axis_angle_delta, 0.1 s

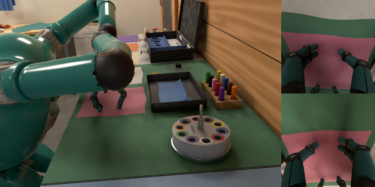R 351 -80 24, -2 1 -100, -99 11 3, 51, tips 0 -35 145, 12 33 147, -12 33 146. L 369 98 22, -1 0 -100, 99 -10 -1, 51, tips 0 35 145, 12 -34 147, -12 -34 147. Base. Camera 395 -927 433, 8 91 -40, 99 -12 -7

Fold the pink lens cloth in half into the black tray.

right position: 0.0 0.0 -0.5; rotation: 0.27 -0.94 0.21 0.1; gripper: 5.2; thumb: 0.0 0.0 0.0; index: 0.0 0.0 0.0; middle: 0.0 0.0 0.0
left position: 0.0 0.0 -0.4; gripper: 5.1; thumb: 0.0 0.0 0.0; index: 0.0 0.0 0.0; middle: 0.0 0.0 0.0
base: 0.0 0.0 0.0
